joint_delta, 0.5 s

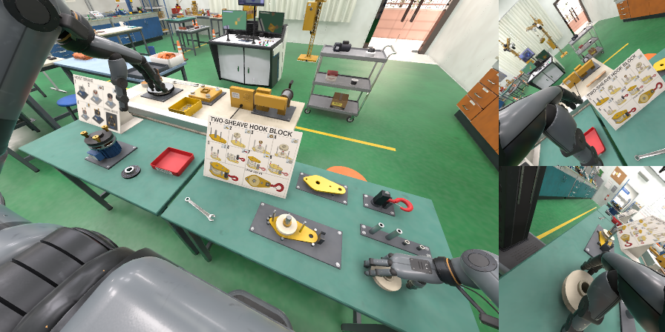R joints -5 68 -15 108 100 -70 -80, 394 -338 801, 0 0 -100, -2 100 0, 96, tips 17 -13 122, 29 106 124, 6 107 125, -13 40 67. L joints -16 79 59 124 91 -97 22, 405 451 1246, 0 0 -100, -100 0 0, 96, tips 17 13 122, 29 -106 123, 6 -107 125, -18 -107 121. Torso joints 682. Base. Camera 123 32 1436, 63 27 -73, 40 -92 0

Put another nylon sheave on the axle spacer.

R500500500500500500500482t500514502i498486501m500490500r500500500 B500500500
